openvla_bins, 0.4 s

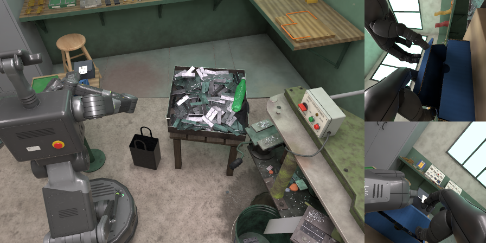R -642 -226 1668, -11 26 96, -24 -94 23, 41, tips 15 19 124, 23 75 125, 6 75 125, -10 40 66, -21 39 59. L -737 -225 1719, -16 -31 94, -71 70 11, 52, tips 15 -14 124, 24 -80 126, 6 -80 125, -10 -40 66, -22 -39 59. Base. Camera 2017, -2 -67 -74

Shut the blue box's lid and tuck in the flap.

127 130 139 128 128 128 111 128 128 128 128 128 128 128 128 128 128 128 128 128 128 128 128 128 128 128 128 128 156 128 128 128 128 127 127 128 128 128 128 128 128 128 128 128 128 128 128
